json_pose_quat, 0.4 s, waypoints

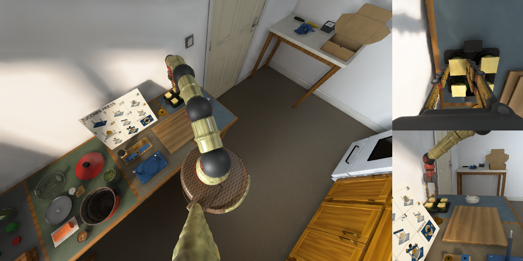R 744 -401 61, 1 1 -100, -100 9 -1, 45. Base. Camera 23 139 986, 28 -33 -90, -75 -66 0
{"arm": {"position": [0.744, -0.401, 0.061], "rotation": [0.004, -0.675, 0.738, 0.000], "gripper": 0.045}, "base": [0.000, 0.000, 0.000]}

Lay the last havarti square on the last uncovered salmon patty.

{"arm": {"position": [0.744, -0.401, 0.054], "rotation": [0.004, -0.671, 0.742, -0.001], "gripper": 0.059}}
